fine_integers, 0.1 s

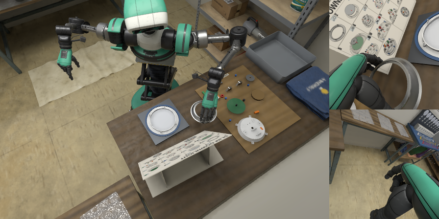R 398 -382 1013, 0 0 -100, 100 1 0, 55, tips 15 -1 125, 15 94 125, 6 43 74, -10 40 66, -22 39 60. L 474 373 909, 0 0 -100, -99 10 0, 96, tips 15 19 119, 21 -110 122, 5 -110 124, -12 -105 121, -28 -102 103. Base. Camera 1045 279 1870, -49 -11 -87, -17 98 -3
39757,-38203,101348,22127,22278,15,5485,1501,-97,12452,1480,9442,12510,611,4335,7448,-971,4036,6603,-2156,3922,6001,47408,37297,90915,-21038,23286,-14,9600,1507,1918,11899,2081,-11021,12204,450,-11032,12352,-1214,-10460,12119,-2833,-10217,10330,0,0,0

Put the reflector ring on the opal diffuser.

39771,-38208,101336,22131,22282,22,5448,1506,-89,12454,1457,9420,12590,612,4336,7458,-973,4041,6651,-2140,3924,6013,48680,31653,91021,-19319,24789,11,9600,1480,1551,12028,2091,-10434,12382,495,-10793,12411,-1206,-10390,12134,-2833,-10220,10328,5,-18,-2
